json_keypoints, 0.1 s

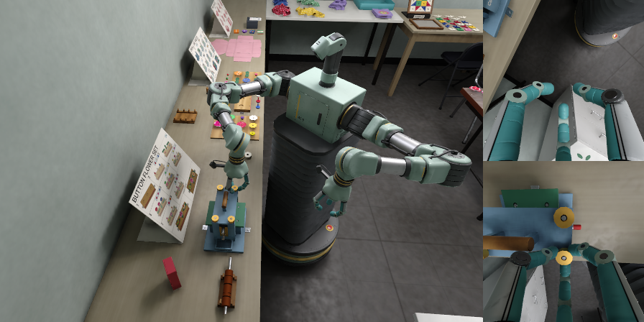R 541 0 161, 9 2 -100, -96 -25 -9, 20, tips 0 -18 146, 18 6 146, -13 11 146. L 391 330 235, 4 -9 -100, -93 -37 -1, 36, tips 0 26 147, 22 -13 146, -23 -13 147. Base. Camera 1017 582 1056, -47 -54 -70, -75 66 0
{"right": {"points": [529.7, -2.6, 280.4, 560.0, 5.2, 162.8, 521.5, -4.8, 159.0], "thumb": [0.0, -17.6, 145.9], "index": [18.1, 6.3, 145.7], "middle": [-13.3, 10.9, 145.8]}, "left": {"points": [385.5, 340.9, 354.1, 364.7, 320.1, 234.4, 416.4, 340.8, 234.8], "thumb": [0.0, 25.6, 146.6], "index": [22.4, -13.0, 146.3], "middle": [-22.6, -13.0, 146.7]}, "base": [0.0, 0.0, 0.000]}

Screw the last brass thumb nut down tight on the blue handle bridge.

{"right": {"points": [531.8, -4.2, 280.1, 554.7, 0.7, 161.7, 529.8, -3.1, 159.5], "thumb": [0.0, 1.4, 135.9], "index": [-9.9, -2.7, 130.7], "middle": [6.7, -7.1, 130.8]}, "left": {"points": [385.6, 340.5, 354.1, 364.8, 319.8, 234.5, 416.3, 340.5, 234.9], "thumb": [0.0, 25.5, 146.6], "index": [22.5, -13.5, 146.3], "middle": [-22.6, -12.8, 146.7]}}
